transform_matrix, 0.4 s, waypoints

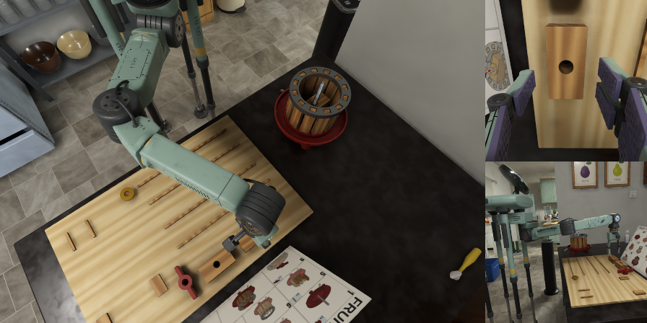R 855 -22 855, 0 0 -100, -98 -18 0, 62. Base. Camera 938 -102 1551, -36 19 -91, 46 89 0
matrix: 0.178 -0.984 0.000 0.855 -0.984 -0.178 0.000 -0.022 0.000 0.000 -1.000 0.855; gripper: 0.062
base: 0.000 0.000 0.000

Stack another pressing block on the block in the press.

matrix: 0.178 -0.984 0.004 0.856 -0.984 -0.178 -0.001 -0.019 0.002 -0.004 -1.000 0.810
